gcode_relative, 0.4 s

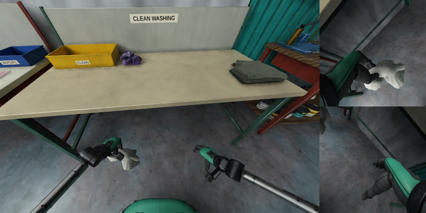R 387 -239 562, 4 3 -100, 92 39 5, 96, tips 15 -12 123, 21 106 124, 4 106 126, -13 107 122, -27 101 104. L 424 235 606, 0 -2 -100, -99 10 0, 7, tips 18 -29 125, 23 -51 126, 4 -50 127, -13 -47 122, -28 -88 110. Base. Head 0 34. Camera 174 0 1231, 70 0 -72, 0 -100 0

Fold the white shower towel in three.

T1 G91 G1 X-0.7 Y0.4 Z0.1
T2 G91 G1 X0.0 Y0.0 Z0.0 A0.0 B0.0 C0.0 S0.5
M100 (base) -2.5 8.7 7.2
